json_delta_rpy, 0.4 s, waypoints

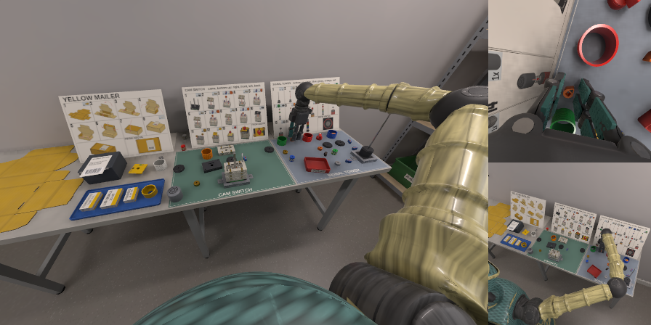R 751 -569 32, -1 1 -100, -99 10 1, 27. Base. Camera 129 -31 518, 70 -27 -66, -36 -93 0

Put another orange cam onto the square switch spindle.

{"arm": {"position": {"x": -0.4, "y": -0.1, "z": -6.2}, "rotation": {"roll": -0.1, "pitch": -0.3, "yaw": 0.0}}}
